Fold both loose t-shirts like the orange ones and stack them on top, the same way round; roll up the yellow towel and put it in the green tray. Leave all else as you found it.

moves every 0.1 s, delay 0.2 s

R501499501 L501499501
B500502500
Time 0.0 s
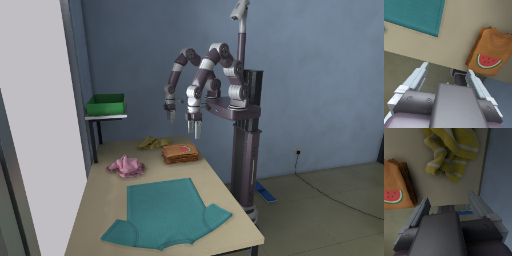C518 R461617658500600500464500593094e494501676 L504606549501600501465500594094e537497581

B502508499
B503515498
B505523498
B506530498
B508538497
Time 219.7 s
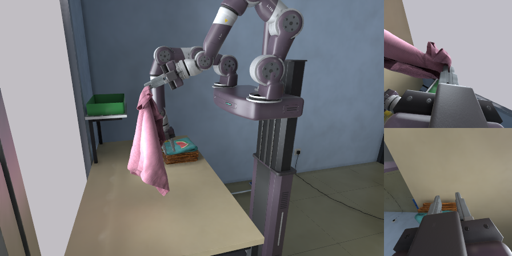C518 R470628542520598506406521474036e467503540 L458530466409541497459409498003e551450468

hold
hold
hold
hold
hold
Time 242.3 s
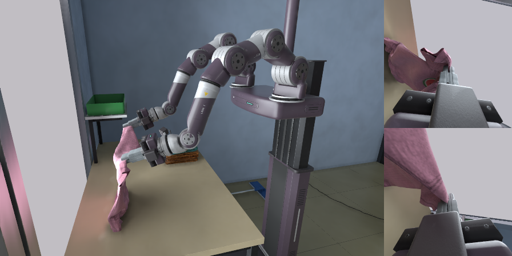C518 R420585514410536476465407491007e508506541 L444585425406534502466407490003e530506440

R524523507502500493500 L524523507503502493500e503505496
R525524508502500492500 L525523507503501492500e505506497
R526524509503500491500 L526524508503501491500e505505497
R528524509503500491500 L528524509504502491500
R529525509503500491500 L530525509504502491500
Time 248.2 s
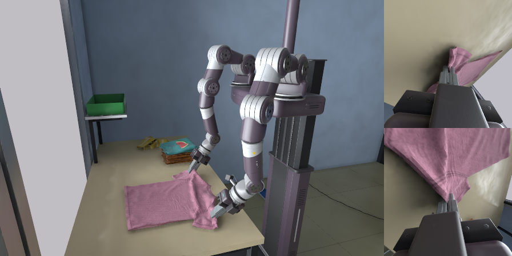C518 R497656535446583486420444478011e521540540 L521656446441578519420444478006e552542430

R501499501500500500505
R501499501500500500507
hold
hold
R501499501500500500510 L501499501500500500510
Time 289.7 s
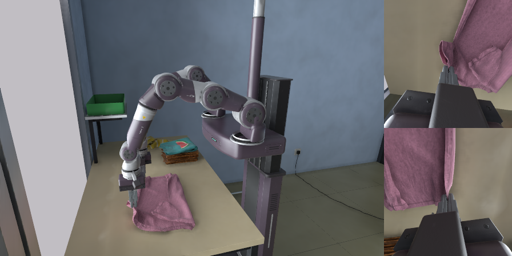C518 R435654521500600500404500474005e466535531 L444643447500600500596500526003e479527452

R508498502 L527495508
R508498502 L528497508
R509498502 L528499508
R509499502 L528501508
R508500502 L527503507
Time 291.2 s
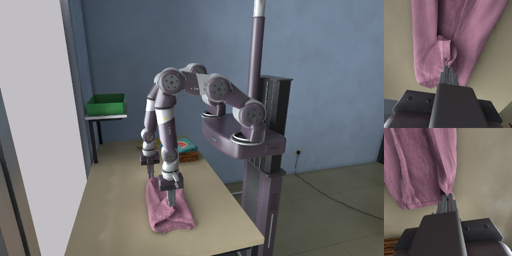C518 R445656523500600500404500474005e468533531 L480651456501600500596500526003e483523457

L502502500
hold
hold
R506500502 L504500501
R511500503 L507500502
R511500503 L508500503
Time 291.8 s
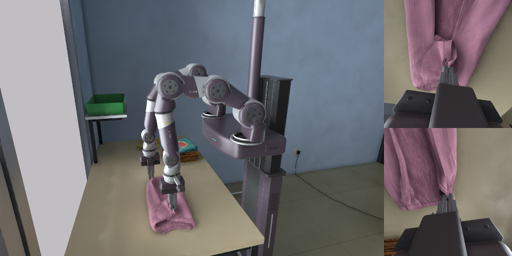C518 R446657523500600500404500474005e468533531 L480654457500600500597500526003e481527457

R508500503500500500504 L506500502500500500510
R506500502 L504501501500500500506
R504500501500500500509 L503501501500500500503
Le495501498
R502500501 L502499500
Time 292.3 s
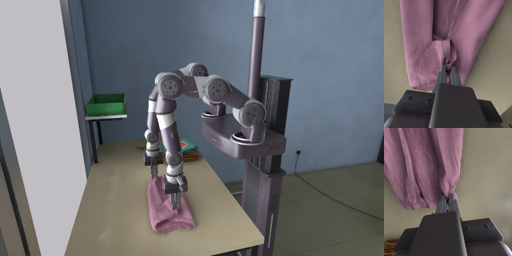C518 R450657525500600500404500474018e469533531 L483655457500600500596500526008e481528458

R505500501 L504500501
R507499502 L507500502
R510499503 L510500503
R512499504500500500503 L512500503500500500503
R513499504 L512500504
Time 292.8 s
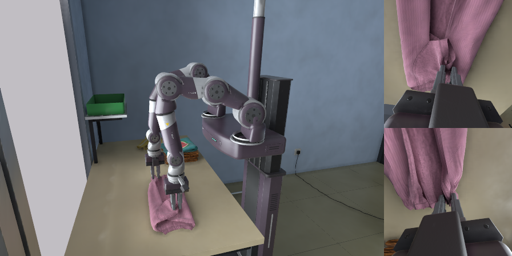C518 R452657525500600500404500474018e470532531 L485655458500600500596500526016e481528458

R513499504 L513500504
R512500503 L511500503
R510499502500500500497 L509499502
R508496500 L507497500
R507493498500500500497 L506494499500500500495
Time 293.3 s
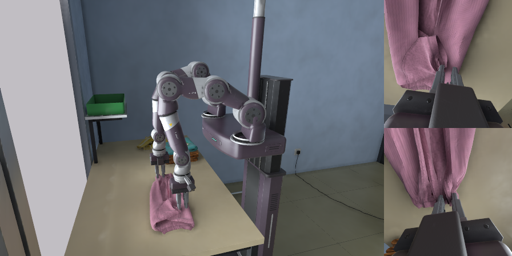C518 R458657527500600500404500474019e471531532 L491655460500600500596500526019e481529459

R507488496 L504489498
R507483494500500500496 L504484497500500500496
R507480492 L504481496
R506480492 L504481496
R504487495 L502488498
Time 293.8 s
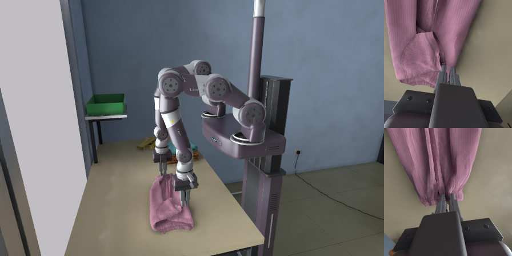C518 R461652525500600500403499474011e474526530 L493651459500600500596500526010e482525458

R502495498 L501496499
hold
hold
hold
hold
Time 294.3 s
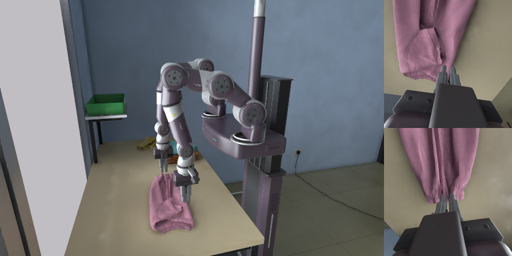C518 R463647523500600500404500474011e477521529 L494646458501600500596500526010e485520457

R494505501500500500497
R486512502
R483514502500500500491
R484513502
R490513501
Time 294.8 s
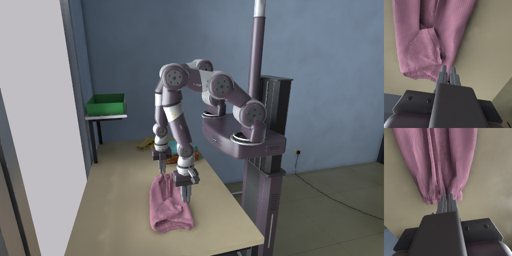C518 R460650523500600500404500474005e475524530 L494646458500600500596500526010e485520457

R497513501
R500513501
R499512500
R495507499
R491502497
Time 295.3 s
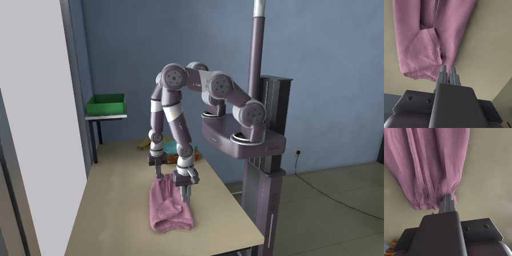C518 R455657524500600500404500474000e471532530 L494646458500600500596500526010e485520457

R489501497
R488501497
R489500497
R489500496
R489501497
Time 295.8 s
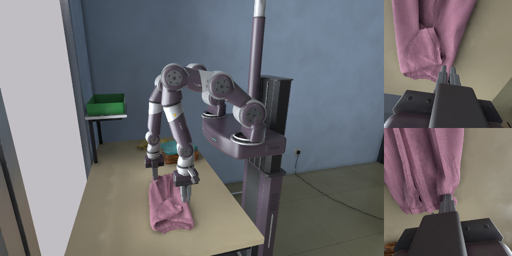C518 R450659523500600500403500474000e468535530 L494646458500600500596500526010e485520457

R490499497
R495492497
R501484498
R504479499
R505479499
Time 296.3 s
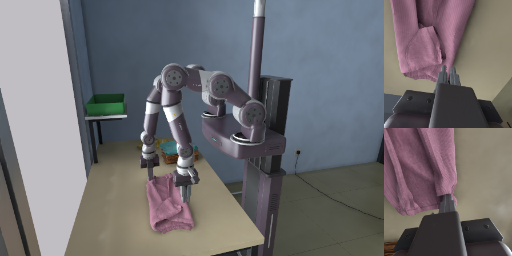C518 R445658521500600500404500474000e468535530 L494646458501600500596500526010e485520457

R503487499
hold
R501499500
hold
R503499500500501500500 L500499500500501500503
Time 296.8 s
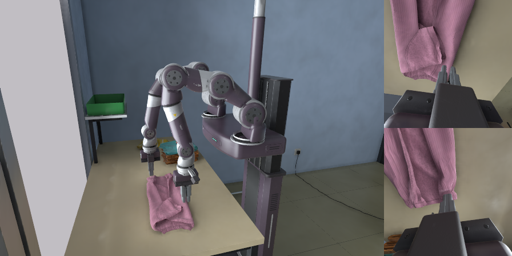C518 R447650520500600500404500474000e470528530 L494646458501600500596500526010e485520457

R510498497501507499500 L496499498501502498503
R517497493502514498500 L490500496501503495494
R521498492502517498500 L487501495501503493500
R522498492502517498500 L486502494501503493495
R523499493502517498500 L484502494501503493500
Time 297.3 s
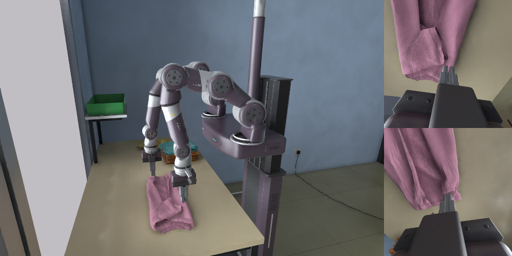C518 R450650519502600501401502484000e472527528 L492646457504600500597496524003e485519456

R523499493502517497500 L484501495501504494500
R524499494503518498500 L481501494502508497500
R525500494504518499500 L477502492503512500500
R528501494504518499500 L473503490503514501500
R529502494504518499500 L472504490502514501500
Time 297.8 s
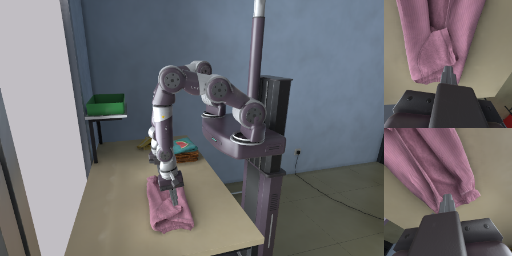C518 R463649514506600505402505521000e478525521 L481647453516599502598484512000e482522453

R527502495504519499500 L473505491502514501500
R525503496504519499500 L475505492503514501500
R519504497504518499500 L481505494503514501500
R513505499504517499500 L488507496502513501500
R507508500502510499500 L494510498501508501500
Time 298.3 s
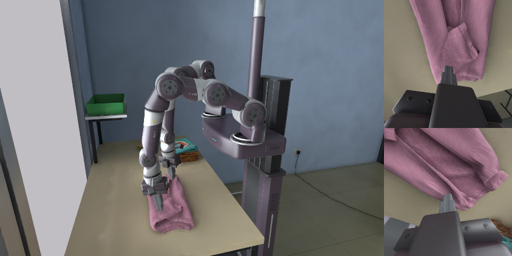C518 R476651511510599510414504550000e483526515 L467650449516599504598485488000e480527450

R503511500500503499500 L499512500
R501515500 L501515501
R499516501 L501517501
R496510502499496500500 L504511500499496500500
R491503503498493500500 L508503500499492500500
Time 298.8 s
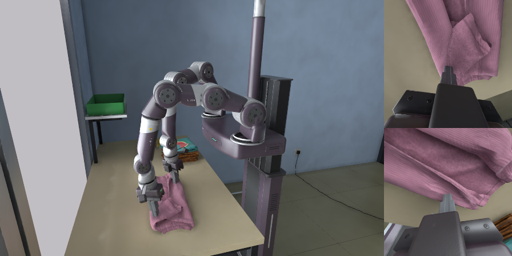C518 R480656510513598512423503563000e483531512 L464656447516599504596486475000e478534449

R488501504497491500500 L511500500499490499500
R487501504497489500500 L512500501499489498500
R485500503497488500500 L513500501498489498500
R484500503497488500500 L514500501498488498500
R484501502497487500500 L515500503498487498500
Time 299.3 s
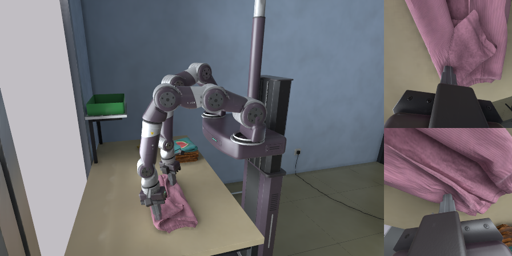C518 R475659512512599510415505553000e479534515 L467659447516599505598484488000e478536449

R484501501497486501500 L516500504498486498500
R482500501497486501500 L516500504499486497500
R482500500497485501500 L516501505499485497500
R481501499497485501500 L517501506498485497500
R481501498497485501500 L518500508498485497500
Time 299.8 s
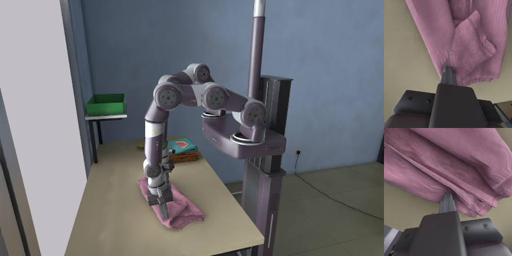C518 R466659513510599507405508530000e475535518 L474659448518598506597481512000e479535448

R481500497497484501500 L517500509498484497500
R483501496498485501500 L515501509498485497500
R489501497499490501500 L511501506499491498500
hold
hold
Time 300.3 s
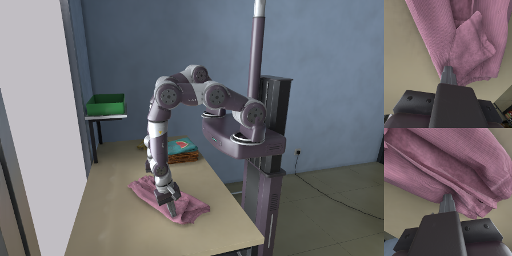C518 R455659511508600504400508500000e472537520 L483659452521598508588478541000e479534450

hold
hold
R493501498499493501500 L508501505499493498500
R485501495498487502500 L513500510498487497500
R483501493498484502500 L515500513498484497500
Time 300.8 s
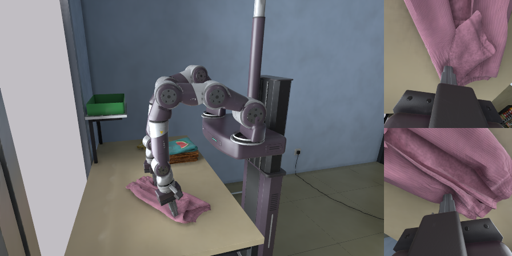C518 R455659511507600504400507498000e472537520 L483659453521597508587478543000e479534450

R483501492498484502500 L514501514498484497500
R484501491498484502500 L514500515498485496500
R485501490498484502500 L513500515498485496500
R487501490498485502500 L512501515498485497500
R487501489498485502500 L511501516498485497500
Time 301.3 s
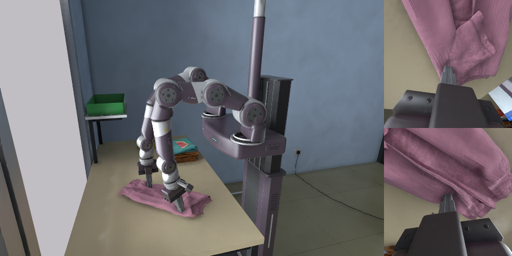C518 R445659506503600502406503466000e469539520 L491658460524596511568475569000e479534455

R488501489499485502500 L510500516499486497500
R490501489499486502500 L509500516499487497500
R491501489499487502500 L508501516499487497500
R492501490499487502500 L507501515499487496500
R493501490499487502500 L506501514499488496500
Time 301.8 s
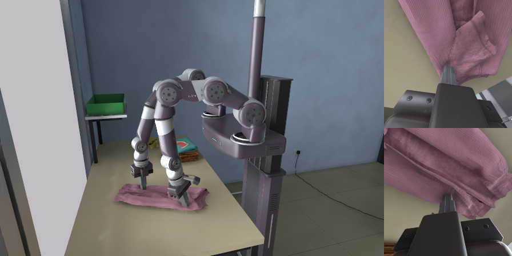C518 R439659501500600500417500445000e469541518 L494658468525596513550475583000e480534459

R494501490499488501500 L505501514499490497500
R495501490499490501500 L505501514499491498500
R496501491499491502500 L504501512499491498500
L503501507
R500501499 L502501503
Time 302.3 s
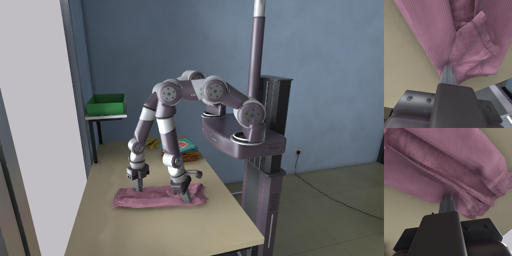C518 R435659495498600498432497427000e469543516 L497658475527595516530476593000e480534466

hold
hold
R500493500500502500500 L500493498500502500500
R500486501501504499500 L498485495500504501500
R500484501501505499500 L496482493499505502500
R501485502501505499500 L494483493499505503500
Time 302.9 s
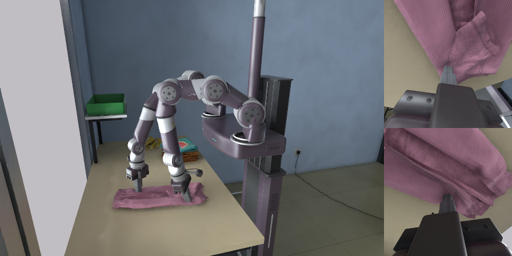C518 R435658495497600498432497427000e469543516 L496657475527595516529476593000e481533466

R500487502501505499500 L492486494499505503500
R499490502501506498510 L489489494499506503510
R497493502500507499508 L485492494500509503508
R495495503499509499503 L481494494500513504512
R493496503498509499500 L477496493501515506500
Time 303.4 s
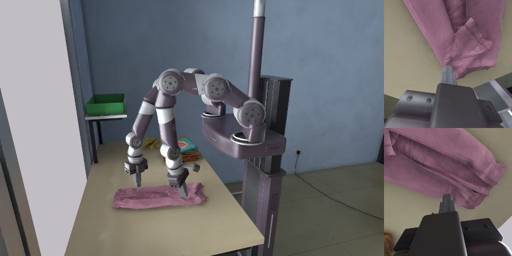C518 R434651496500600500425500434009e469537517 L492649472523596512539479589000e482524464

R492496504498509500505 L473497493501516506506
R491496504499509500500 L469496492501516506500
R489497504499509500506 L466496491501516506506
R489498503499509499500 L464497491502515505500
R489498502499509499506 L463498491501515505506
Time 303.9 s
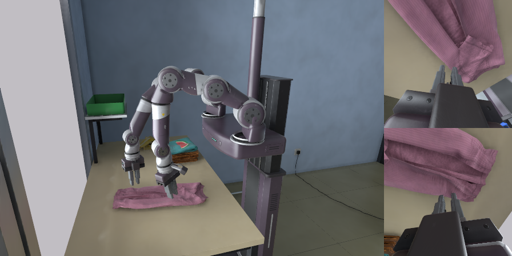C518 R430649497500600497415499448018e467537519 L478647468517598509564482575018e482522463

R490498500499510500500 L463498492501515506500
R491499499499509500500 L464499493501515506500
R492499497498508500500 L461500495501514506500
R492500496498507499503 L458501497502513506503
R491501496498507499500 L454502499502512506500
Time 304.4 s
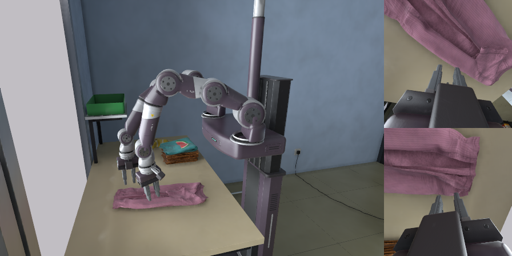C518 R424649498501600495407499464030e465539521 L458646463510599508584487552030e480525460

R491502495498506500500 L452504501502512506500
R491503495497506500500 L452506504502512506500
R492503495497507499503 L456506505502512506503
R493503496498507499500 L465507506501511506500
R494504496498506500500 L473508506501510505500
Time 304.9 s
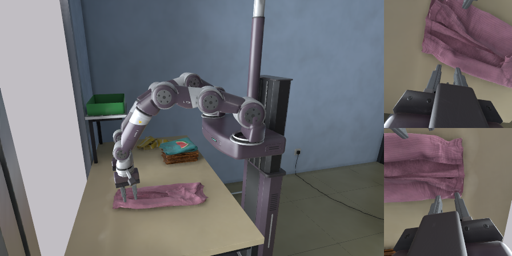C518 R418650495502600491403499476033e462544522 L432648463503599510595494530033e476538460

R496508498 L483511505501507504500
R497509499499501500500 L492513504
R499505500 L498509503
L500503502
hold
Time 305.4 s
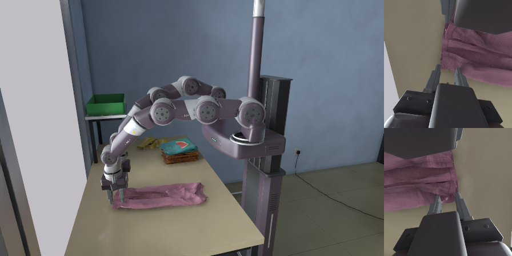C518 R415654494502599488401500484036e461550522 L419653466498599512599500515036e474552461

hold
hold
hold
R501504501 L501503501
R501508501 L501507502
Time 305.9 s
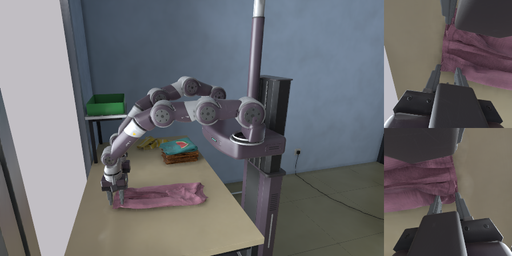C518 R415654494502599488401500484036e461550522 L419654466498599512599500516036e474553461

R501509501 L501509503
R500508501 L501508504
R501508502 L501509504
R501507501500500500494 L501508503500500500494
R502505501 L502505502
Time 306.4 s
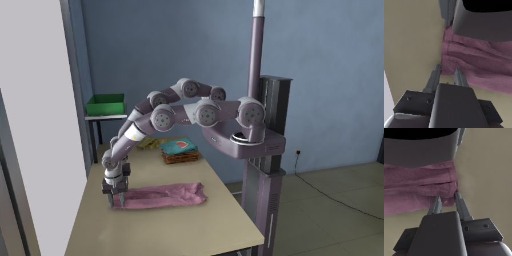C518 R415659494502599488401500484036e460554522 L419658467498599512599500516036e474557462

R503503501500500500493 L503504502500500500494
R504503501 L504504501
R504503501501500500494 L504504501500500500494
R505503502 L505504501
R505503501500500500494 L505504501500500500493
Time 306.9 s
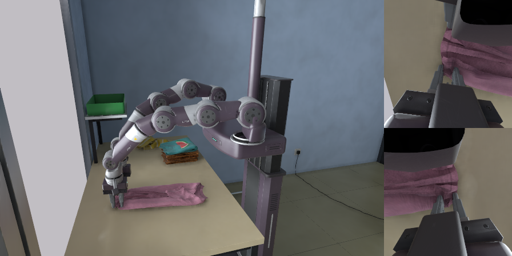C518 R415659494502599487401500484019e460555522 L419659468498599512599500516019e474559462

R505503501 L505504501
R505503501500500500495 L505504501500500500496
R505503502
R505503502501500499500 L505504500500500499495
R505503501 L506504500500500499495
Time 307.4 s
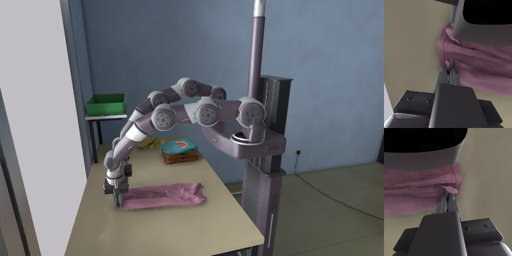C518 R416659494501599487401499484008e461554522 L420659468497599512599501516009e474557462

R505503501 L506504501
hold
hold
L504504500
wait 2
R504495502 L505496499
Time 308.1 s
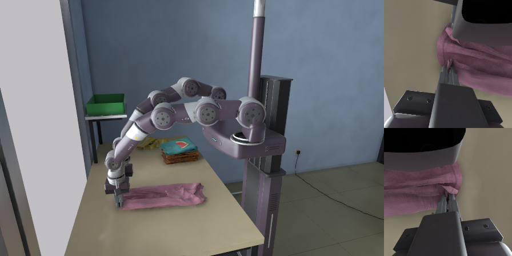C518 R417659495502599488401500484008e461553522 L421659468497599512599501516005e474556462

R506488503 L507489498
R507483503 L508483498
R509480503 L509480498
R510480504 L511480498
R510481504 L511481499
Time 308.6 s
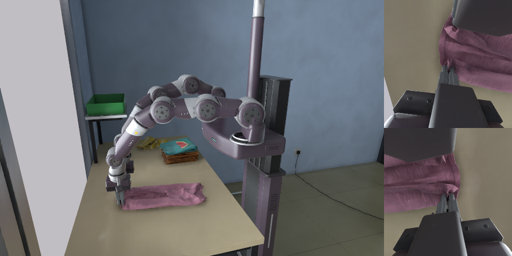C518 R419655496502599488401500484007e462548523 L423654468498599512599500516005e474550462

R512481504 L512481500
R514481504 L514481500
R518481504 L518481501
R521481504 L521481502
R524480504 L525481504
